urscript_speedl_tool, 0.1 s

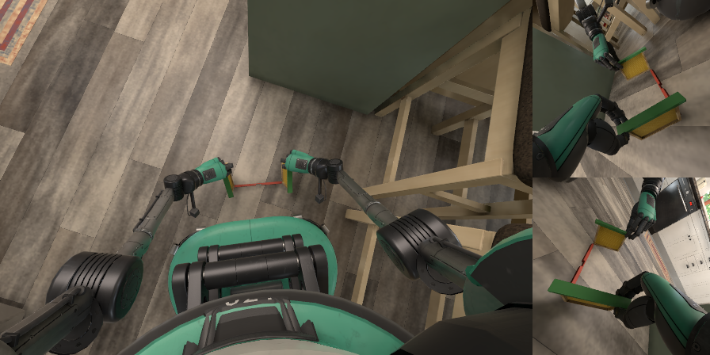R 152 822 176, -3 95 31, -98 -8 15, 1, tips 15 39 124, 25 57 125, 6 53 125, -10 43 56, -22 42 51. L -114 812 148, 6 92 40, -95 17 -24, 14, tips 14 -33 123, 23 -62 124, 7 -63 125, -10 -43 56, -22 -41 51. Base. Head -8 52. Camera 955, 7 99 14, 100 -7 0

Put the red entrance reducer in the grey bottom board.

speedl(in_tool([0.000, 0.000, 0.000, 0.00, 0.00, 0.00]), a=5) # right
rq_move(255) # right
set_thumb([0.000, 0.000, 0.000]) # right
set_index([0.000, 0.000, 0.000]) # right
set_middle([0.000, 0.000, 0.000]) # right
set_ring([0.000, 0.000, 0.000]) # right
set_little([0.000, 0.000, 0.000]) # right
speedl(in_tool([0.000, 0.000, 0.000, 0.00, 0.00, 0.00]), a=5) # left
rq_move(255) # left
set_thumb([0.000, 0.000, 0.000]) # left
set_index([0.000, 0.000, 0.000]) # left
set_middle([0.000, 0.000, 0.000]) # left
set_ring([0.000, 0.000, 0.000]) # left
set_little([0.000, 0.000, 0.000]) # left
set_base([0.000, 0.000, 0.00])
set_head([0.00, 0.00])
